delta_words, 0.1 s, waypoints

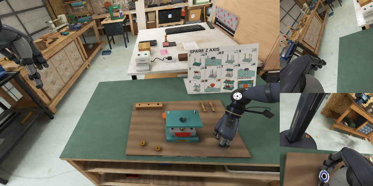R 318 619 317, 1 100 0, -64 0 -77, 23, tips 15 26 124, 24 63 126, 6 65 125, -10 40 63, -21 40 56. L -287 149 300, 0 100 0, 44 0 -90, 96, tips 15 12 123, 21 -106 124, 4 -106 125, -13 -107 122, -28 -104 102. Base. Camera 646, -9 64 76, 99 13 0

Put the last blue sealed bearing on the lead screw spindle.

R left 10 up 30 ccw 1 close 15t501510498i499494499m500498499r500500495l500500497 L left 1 up 1 B500500501
